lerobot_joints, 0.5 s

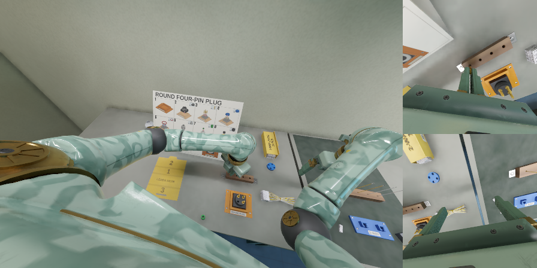R joints 41 -17 23 89 82 158 73, 500 -256 136, 0 0 -100, 25 -97 -1, 110. L joints 51 17 -73 94 87 -115 80, 397 40 56, 0 0 -100, -47 -88 0, 5. Torso joints 389. Base. Head 28 50. Camera 117 37 621, 56 30 -77, 47 -88 0
{"right_j1.pos": 40.6, "right_j2.pos": -17.4, "right_j3.pos": 22.9, "right_j4.pos": 89.5, "right_j5.pos": 81.7, "right_j6.pos": 157.5, "right_j7.pos": 73.1, "right_grip.pos": 100, "left_j1.pos": 51.1, "left_j2.pos": 16.6, "left_j3.pos": -73.3, "left_j4.pos": 94.5, "left_j5.pos": 87.1, "left_j6.pos": -115.2, "left_j7.pos": 80.3, "left_grip.pos": 4, "t1.pos": 389.3, "forward.pos": 0.0, "left.pos": 0.0, "turn_left.pos": 0.0, "pan.pos": 28.3, "tilt.pos": 50.4}

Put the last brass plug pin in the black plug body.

{"right_j1.pos": 40.6, "right_j2.pos": -17.3, "right_j3.pos": 22.9, "right_j4.pos": 89.5, "right_j5.pos": 81.8, "right_j6.pos": 157.5, "right_j7.pos": 73.2, "right_grip.pos": 100, "left_j1.pos": 59.0, "left_j2.pos": 11.7, "left_j3.pos": -80.7, "left_j4.pos": 108.5, "left_j5.pos": 101.7, "left_j6.pos": -126.4, "left_j7.pos": 107.2, "left_grip.pos": 0, "t1.pos": 389.5, "forward.pos": -0.1, "left.pos": 0.1, "turn_left.pos": 0.0, "pan.pos": 28.3, "tilt.pos": 50.4}
